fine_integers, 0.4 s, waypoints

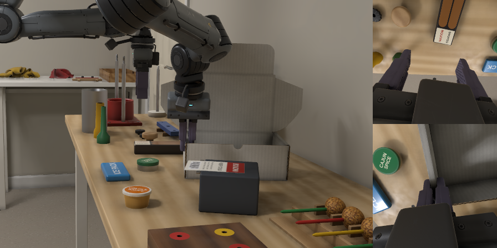R 371 -59 936, 6 22 -97, 97 -26 0, 9. L 319 220 1025, 0 0 -100, -15 -99 0, 78. Base. Camera 29 -1175 1186, 29 94 -17, 96 -29 3
37092,-5950,93598,-23741,-18233,-2722,892,31881,21985,102541,31295,-2427,-64,7800,0,0,0

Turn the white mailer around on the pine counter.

36756,-400,93597,-27372,-12942,-3123,750,31897,22014,102552,31295,-2426,-59,7800,-5,-25,-1
